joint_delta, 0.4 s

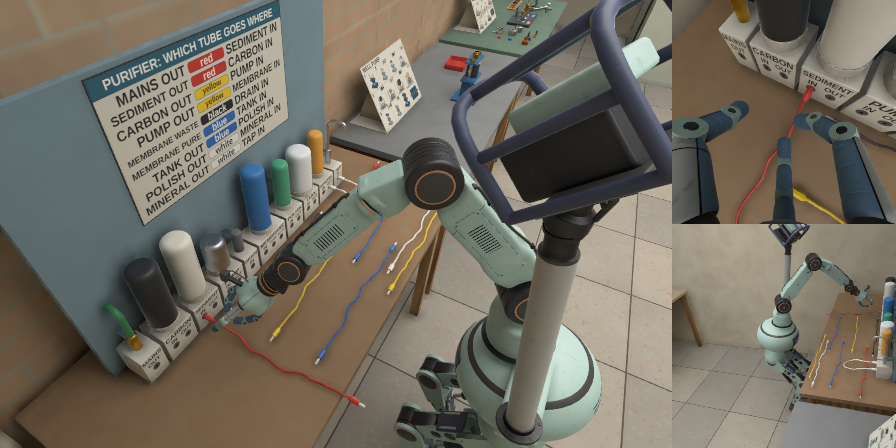R joints -28 26 103 16 0 101, 552 327 911, 56 37 -74, 11 -92 -38, 47, tips 0 -52 147, 18 11 147, -18 11 147. Torso joints 204. Base. Camera 30 704 1766, 37 -63 -68, -86 -51 0

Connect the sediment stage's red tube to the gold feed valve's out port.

R514530383448715313501t500501500i500500500m500499500 B500500500
